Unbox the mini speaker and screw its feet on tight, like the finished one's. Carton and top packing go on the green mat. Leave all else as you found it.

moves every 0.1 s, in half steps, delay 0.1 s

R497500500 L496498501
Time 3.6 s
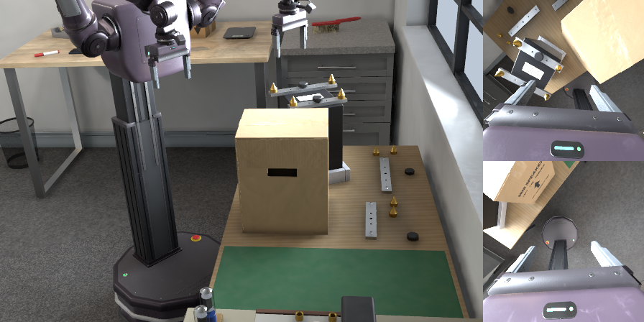C527 R435655703500600500424500435110e364556682 L531645730500600500425500434110e507567802

B502498502
R497498502 L498498501 B506494508
B512487517
B518480526
B524474533
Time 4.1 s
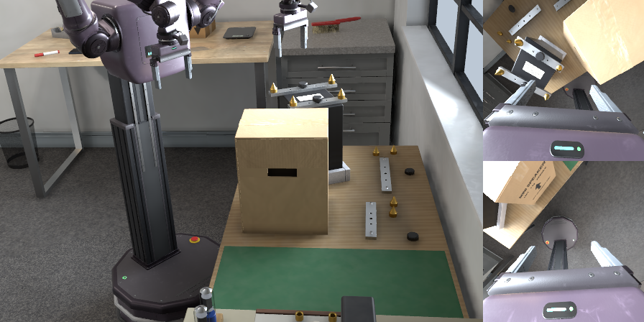C527 R437655699500600500428500431110e367556674 L532645731500600500428500431110e505567800

B529470540
B534465546
B538461552
B542458557
B545455561
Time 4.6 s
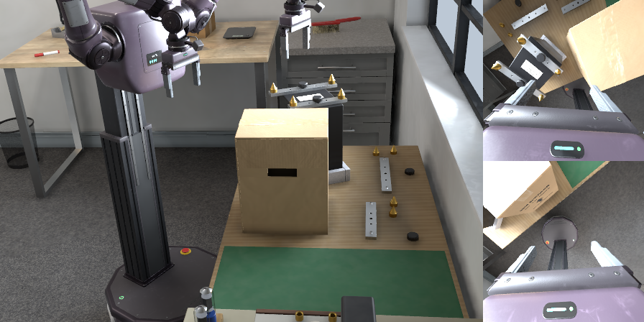C527 R449655679500600500441500419110e385556642 L536645727500600500442500419110e497567791

B547453563
B548452565
R497500499 B549452566
B548452565
B547453563
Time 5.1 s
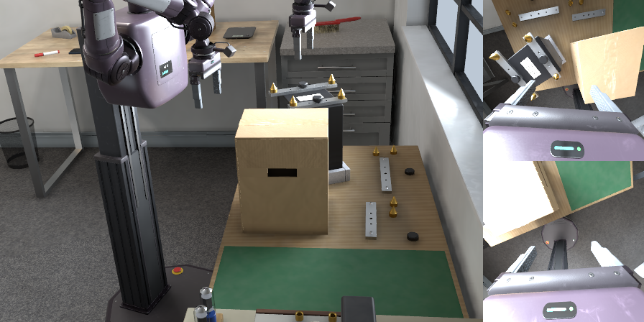C527 R470655655500600500463500407110e418556605 L543645724500600500464500407110e489567777

B545455561
B542458558
B538461553
B534465547
B530469541
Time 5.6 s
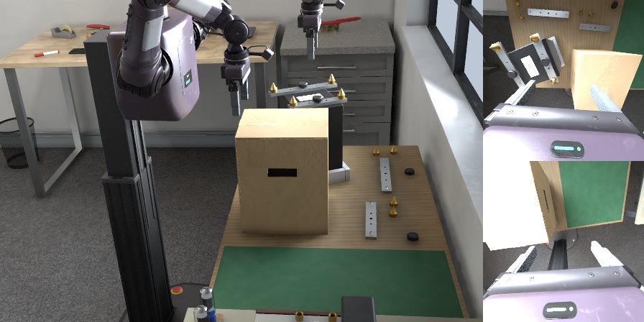C527 R493655641500600500484500401110e452556580 L549645724500600500484500401110e485567764

B524474534
B519480526
B513486518
B507492510
hold
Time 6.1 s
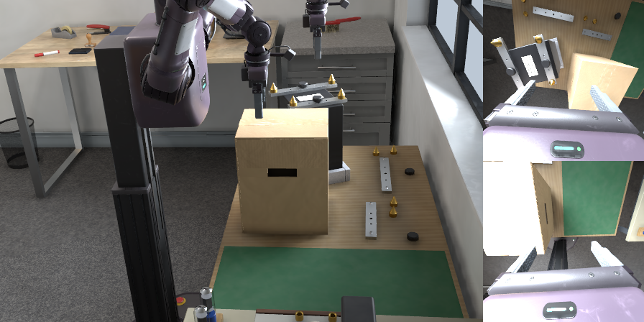C527 R503655636500600500493500400110e468556572 L552645724500600500493500400110e484567758

hold
hold
hold
hold
hold
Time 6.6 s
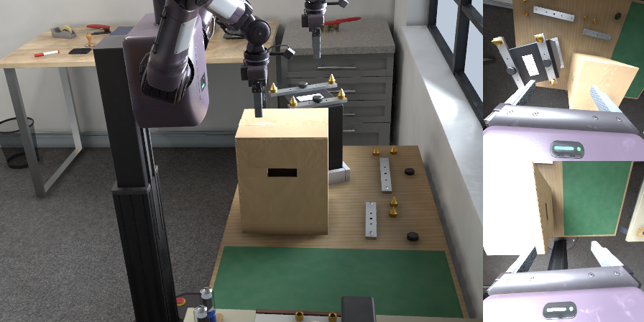C527 R503655637500600500493500400110e468556572 L551645725500600500493500400110e484567758

hold
hold
L494498499
hold
hold
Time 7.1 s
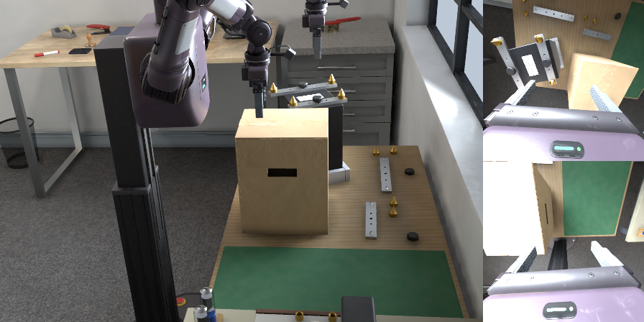C527 R503655637500600500493500400110e468556572 L551645724500600500493500400110e484567758

R498500500500502500500
R497502504502506500500
R495504507504510503500
R492504511506512503500e519512493
R492506513506516503500e526516490
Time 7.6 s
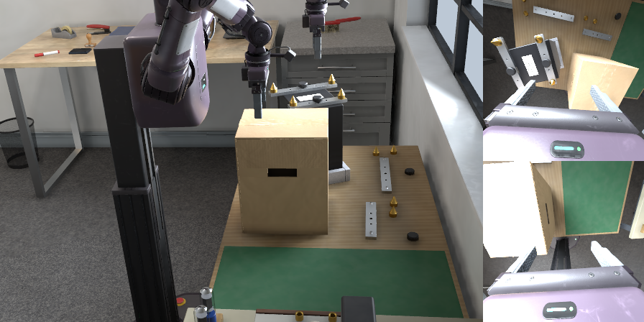C527 R502656639499600502486502401110e470557571 L551645724500600500493500400110e484567758

R489506517506522503500e528518490
R489506520507526505500e530522489
R488508522509530508500e533526485
R488508526511536508500e535530483
R487506528511540510500e537534482
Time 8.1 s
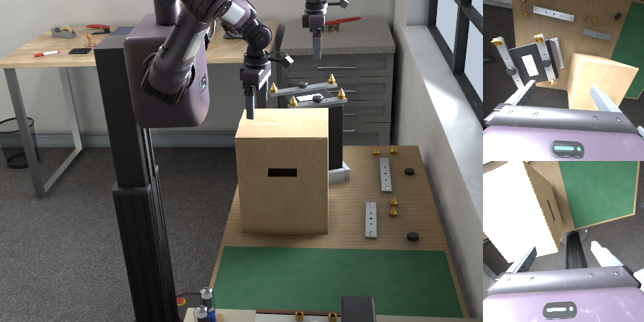C527 R500658645495599511460508409110e478563568 L551645724500600500493500400110e484567758

R485506528512542512500e539540482
R487506530512546514500e540544480
R487504532513552518500e538550480
R487502532513556520500e536554477
R489500531513560522500e534558477
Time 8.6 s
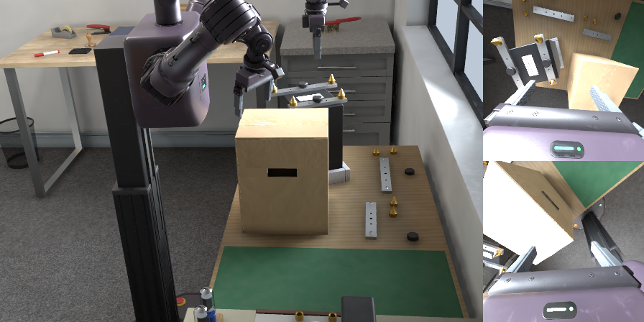C527 R497660654488596526422507438110e489576562 L551645724500600500493500400110e484567758

R491498529512562526500e532564477
R496496528512564528500e528568476
R500496524509568532500e524570477
R502496523508572536500e518572477
R505496519508574540500e512574476
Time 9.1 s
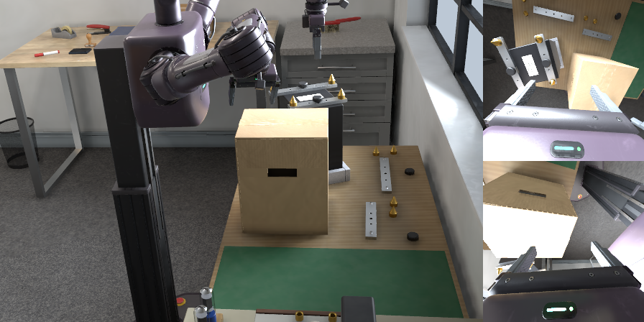C527 R497659662484588544401484497110e496594556 L551645724500600500493500400110e484567758

R508496515507574542500e506572473
R513498510507574544500e500572476
R515502505505576547500e496572477
R518504499504576549500e490576476
R521506495502576551500e487572482 L498498500
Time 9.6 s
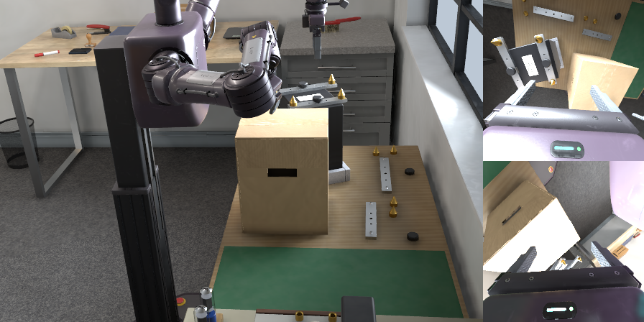C527 R502659664486578561438445556110e495614549 L551645724500600500493500400110e484567758

R522510489502574553500e481566481
R523514485502572553500e473560479
R523518481500572553500e471556481
R524522477500570553500e472550485
R522524475500568551500e468546485
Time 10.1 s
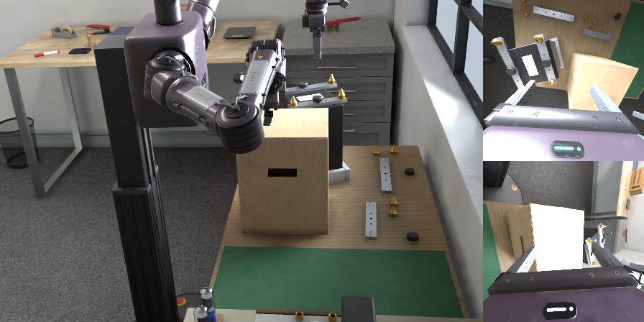C527 R509664660493572569519433572110e488630544 L552645724500600500493500400110e484567758

R519526471498566548500e466544486
R517528468496562548500e469536489
R515530468499558546500e467530489
R513530468497556542500e467528489
R509530467498552540500e469524491
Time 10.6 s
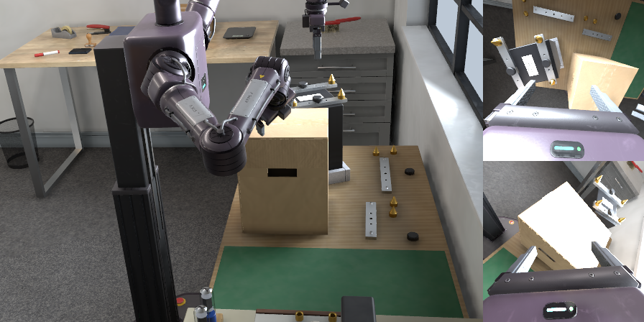C527 R514672651502572569580458542110e478640540 L552645724500600500493500400110e484567758

R507528469498548536500e473520494
R505526470497544534500e477518494
R503524470497540530500e478514497
R502522474498536526500e479510495
R500520478497530522500e485508495
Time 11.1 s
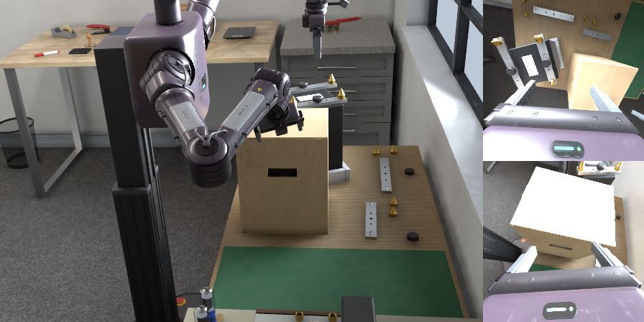C527 R516679643507575566599487505110e470644538 L552645724500600500493500400110e484567758

R499518480497524518500e488508498
R499514484498520514500e490506498
R498510489498514510500e494504499
R499506494499508506500e500504502
R499502496499504504500
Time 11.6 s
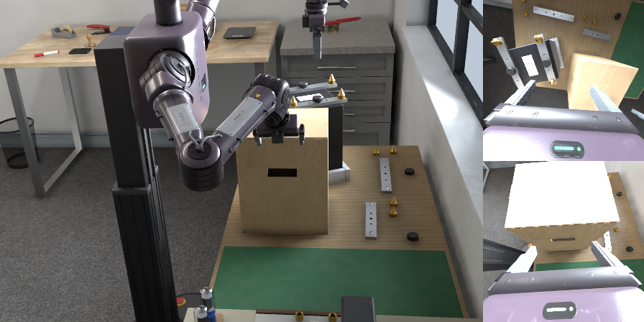C527 R516683639508577564599500488110e467645537 L552645724500600500493500400110e484567758

hold
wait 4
R496498501
hold
hold
R498498500
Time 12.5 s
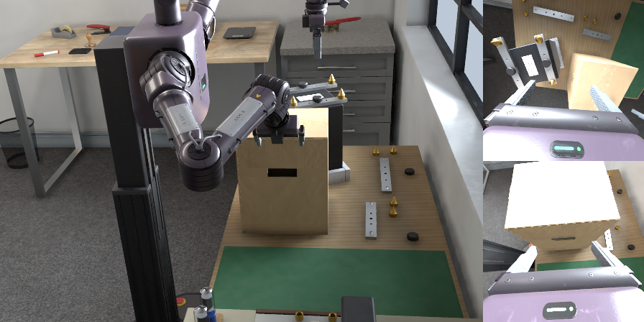C527 R516683639508577564599500487110e467645537 L552645724500600500493500400110e484567758

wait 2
L497498504
L497496508
L494494513
L493492519500500498500
L492490525e485494506
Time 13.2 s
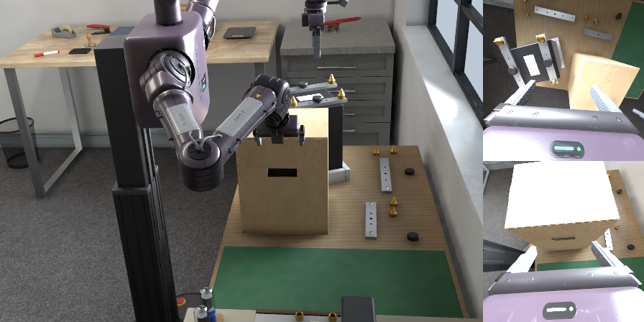C527 R516683639508577564599500487110e467645537 L551644727500600500493500400110e483567759

L491488531498498498500e479494507
L488486535499498496500e476496510
L485486540e474498512
L483484544498500498500e472498512
L481484545496498497500e467500515
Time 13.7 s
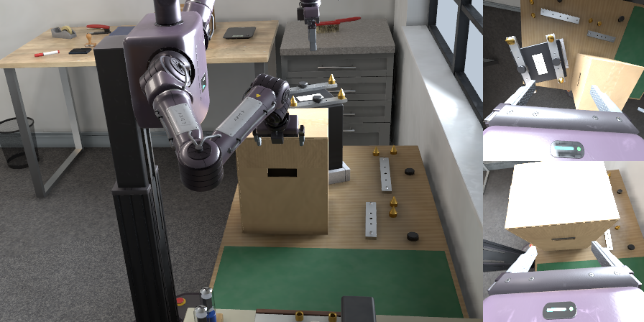C527 R516683639508577564599500487110e467645537 L548640737503600499494499400110e474566763

L478486547497500495500e465500517
L474488548495500495500e463504518
L470490548492500497500e460506520
L468494548492502497500e460510520
L466496545492502497500e458514522
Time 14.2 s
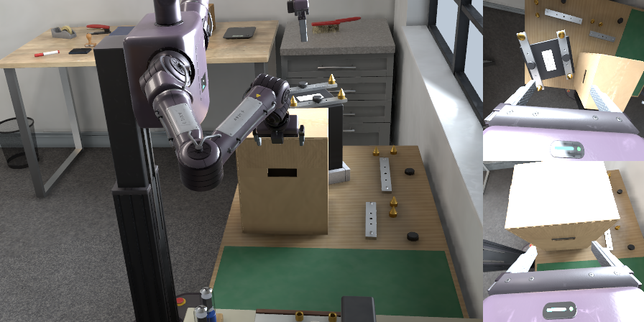C527 R516683639508577564599500487110e467645537 L542638750507599492494493400110e462568770

L463500541490504496500e456518521
L462504536486506496500e456522523
L462510532485506495500e456526523
L461514526485508494500e460532524
L463518516485510494500e462538524
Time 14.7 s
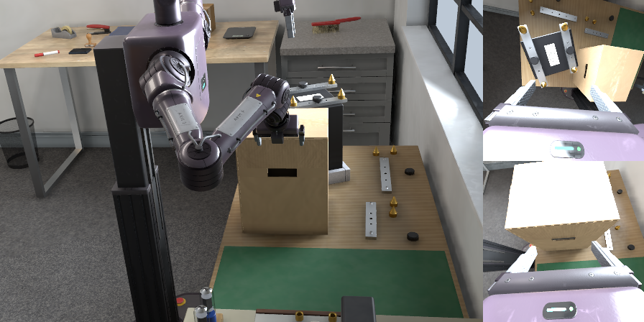C527 R516683639508577564599500487110e467645537 L532640760511597479487480403110e448576777

L464522508483514493500
L467526501481516493500
L471528491479518493500e476548524
L475530482479520491500e478554525
L476530474479524491500e484554522
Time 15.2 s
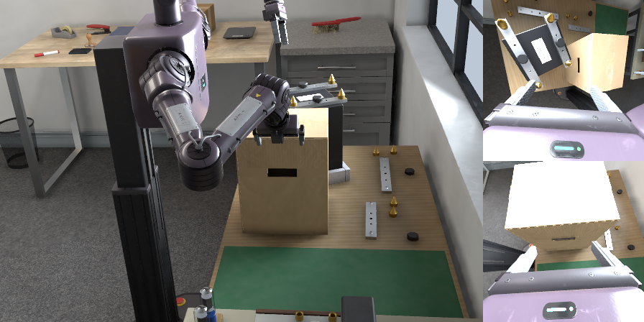C527 R516683639508577564599500487110e467645537 L524648760513590459470464412110e439589783

L479530466478526488500e495556519
L486528463480524487500e497556518
L493526467484522487500e501552516
L497526469488520486500e506552513
L501524470490520486500e512550512
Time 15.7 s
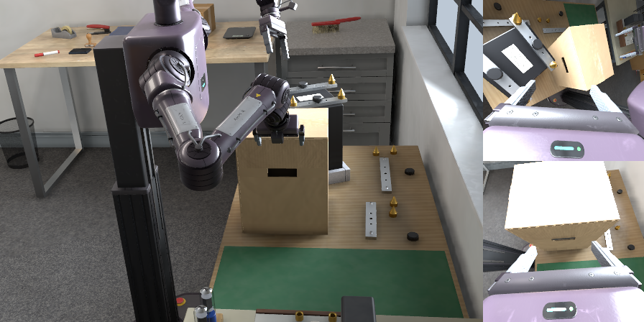C527 R516683639508577564599500487110e467645537 L522656751512580441447455428110e437604788

L503522466490522486500e516548513
L504520462492522485500e517544509
L505518458492524485500e521542509
L505516456494524485500e528538504
L505512456496524485500e528530504
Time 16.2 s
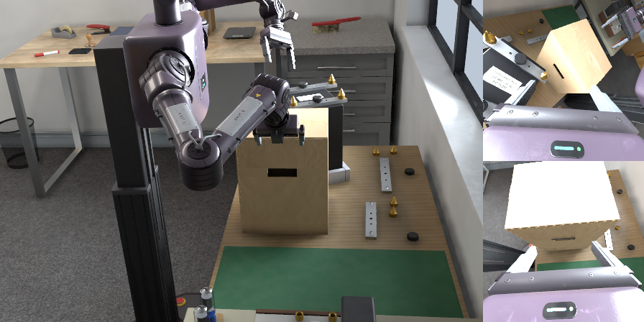C527 R516683639508577564599500487110e467645537 L523662741508573433427459446110e442615790

L505510456496526485500e532522503
L505508458496526485500e534520503
L504508460499526484500e532518501
L504506462501524484500e532516501
L501504466502524486500e534508501
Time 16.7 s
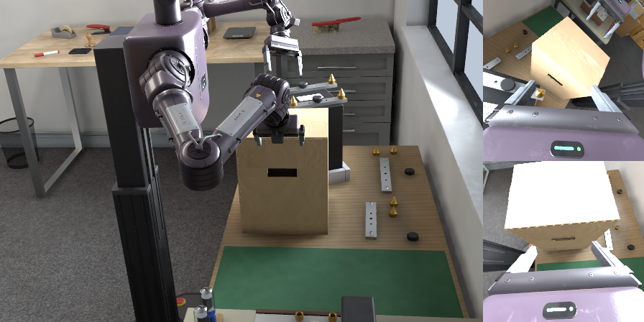C527 R516683639508577564599500487110e467645537 L525665730502571430411470467110e450621791

L501502468504524486500e533498497
L500504472504522486500e531498499
L502502476504522486500e529496499
L501500480504520486500e527492496
L499500482506518487500e523492498
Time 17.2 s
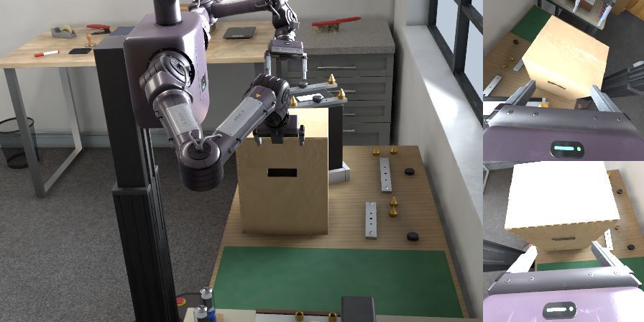C527 R516683639508577564599500487110e467645537 L526666723496574433402482487110e457620791

L498500486506518489500e523490498
L498502489506516491500
L499500492506516491500
L499500494506514491500
L499500496508512491500
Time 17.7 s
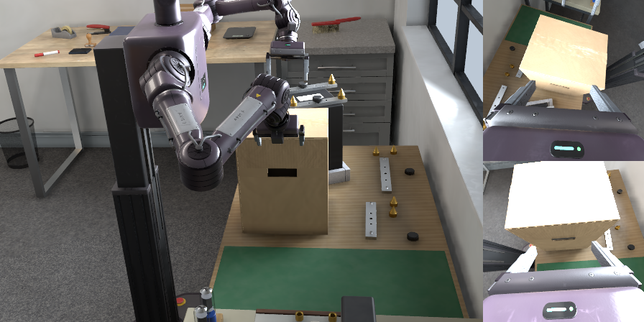C527 R516683639508577564599500487110e467645537 L527666720493578438400492502110e462618790

L497500495507510493500
L496498497505510493500e511490498
L498498500505508495500e509490497
L498500500505508495500e509490497
L498500500503506496500e507492497
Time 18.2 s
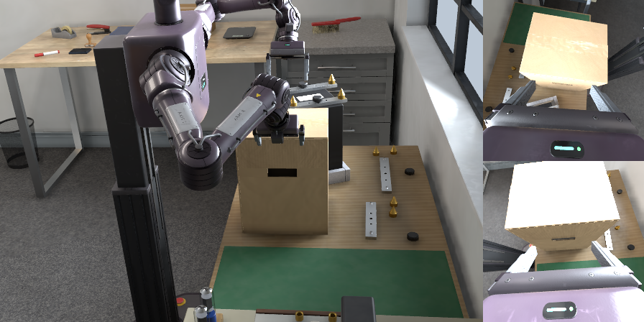C527 R516683639508577564599500487110e467645537 L527666720493582443401498510110e464616790

L498498500503504496500e505492497
Re502500500 Le502486498
L498498500502502498500
hold
hold
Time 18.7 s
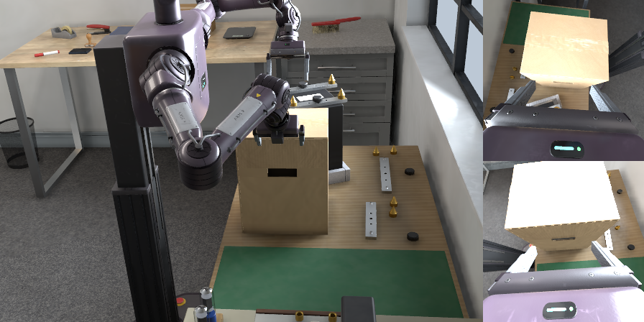C527 R516683639508577564599500487110e467644537 L527666720493583445401500513110e464614790

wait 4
L494498497
hold
hold
hold
R496498497500500498460 L498506500500500500460
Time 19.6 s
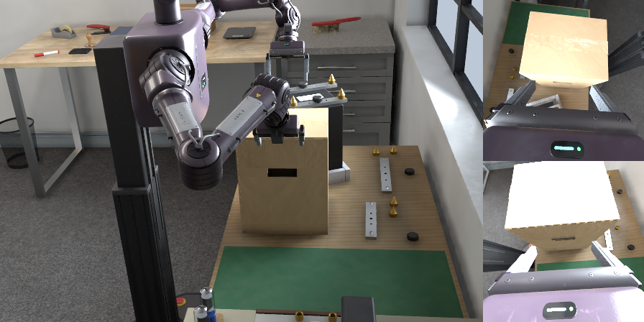C527 R516683639508577564599500487110e467644537 L526666720493583445401500513110e464615790

R496498497500500498460 L496518499500500500460
R498500500500500500460 L496532499498500500460
L498542500
R498500500500500500460 L498546500500500500460
R498498498500500500460 L498544500500500498460
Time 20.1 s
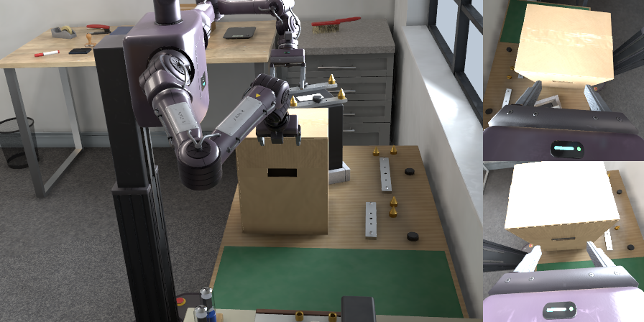C527 R516683639508577564599500487077e467644537 L526676720492583444401500513072e463616790

R496498497500500500460 L498532498500500498461
R496498497500502500462 L496520497e504506499
L496510499
hold
hold
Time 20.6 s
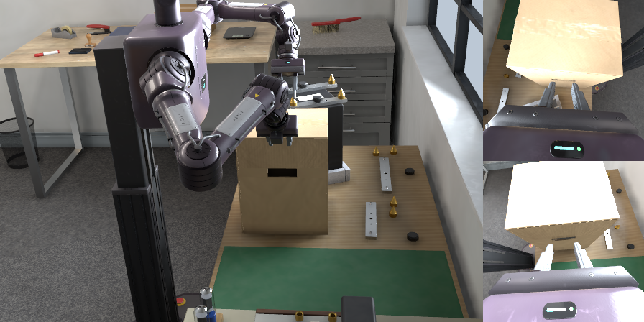C527 R516683639509577563599500486032e467645537 L526681720493583444401500513033e463618790

R498500500
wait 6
R498500498
hold
hold
R498510502504500499500 L496504497
R497522504507500497500 L497510495498500500500
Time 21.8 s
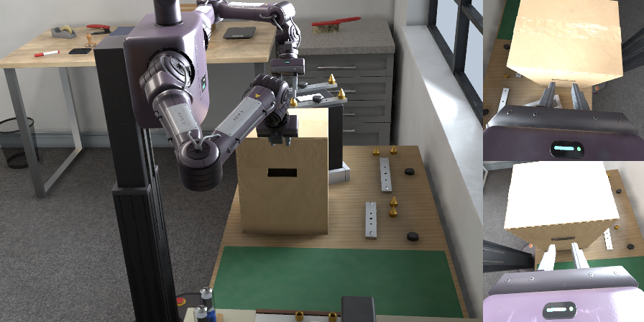C527 R516684639509576564599500487032e466645537 L526682720493583444401500513033e463618790

R497538508509500497500 L495520493496500501500
R498552514512500498500 L495526493494500501500
R499558518516500499500 L495530493494500501500
R499558520516500499500 L495530491494500499500
R497556520514500498500 L495530491494500499500
